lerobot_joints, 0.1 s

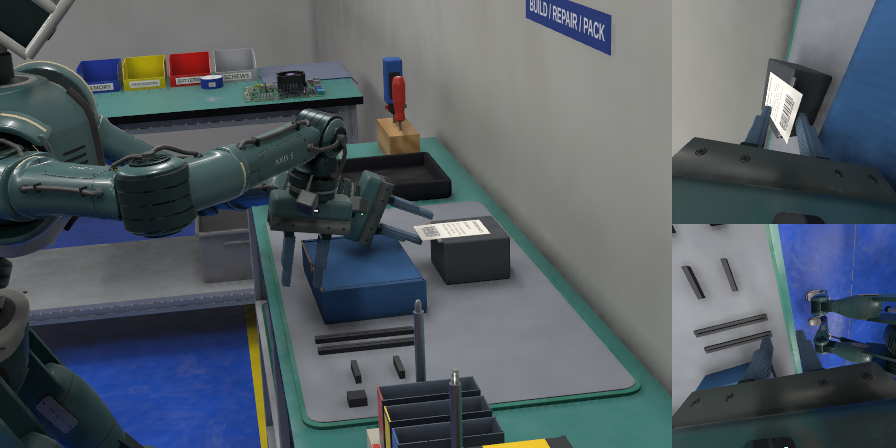R joints 97 49 -94 97 102 -98 -43, 445 -242 123, -18 -1 -98, -98 -4 18, 33. L joints 55 9 -61 81 -6 -69 153, 664 18 95, 91 1 -42, -42 1 -91, 35. Torso joints 361. Base. Camera 347 -1727 684, 10 95 -31, 99 -12 -6
{"right_j1.pos": 97.0, "right_j2.pos": 49.0, "right_j3.pos": -93.7, "right_j4.pos": 97.4, "right_j5.pos": 102.0, "right_j6.pos": -98.3, "right_j7.pos": -43.4, "right_grip.pos": 30, "left_j1.pos": 54.5, "left_j2.pos": 8.8, "left_j3.pos": -60.6, "left_j4.pos": 81.4, "left_j5.pos": -5.7, "left_j6.pos": -68.8, "left_j7.pos": 152.6, "left_grip.pos": 32, "t1.pos": 360.7, "forward.pos": 0.0, "left.pos": 0.0, "turn_left.pos": 0.0}

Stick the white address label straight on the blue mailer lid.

{"right_j1.pos": 97.0, "right_j2.pos": 49.0, "right_j3.pos": -93.7, "right_j4.pos": 97.3, "right_j5.pos": 102.0, "right_j6.pos": -98.3, "right_j7.pos": -43.4, "right_grip.pos": 30, "left_j1.pos": 54.5, "left_j2.pos": 9.0, "left_j3.pos": -60.5, "left_j4.pos": 81.5, "left_j5.pos": -5.7, "left_j6.pos": -68.7, "left_j7.pos": 152.6, "left_grip.pos": 0, "t1.pos": 360.7, "forward.pos": -0.1, "left.pos": 0.0, "turn_left.pos": 0.0}
